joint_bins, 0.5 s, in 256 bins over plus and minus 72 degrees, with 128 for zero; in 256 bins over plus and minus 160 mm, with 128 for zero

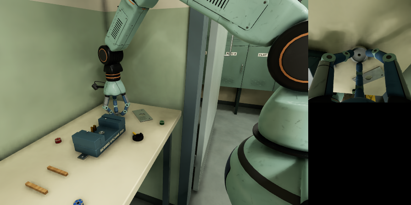R joints 0 46 83 -1 43 93, 559 -3 24, 0 -1 -100, -4 -100 1, 35, tips 0 -24 146, 22 12 146, -23 12 146. Torso joints 271. Base. Camera -12 432 356, 59 -72 -38, -78 -63 -1

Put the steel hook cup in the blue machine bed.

128 125 128 128 131 128 35 128 132 127 124 126 126 132 126 126 128 128 128 128
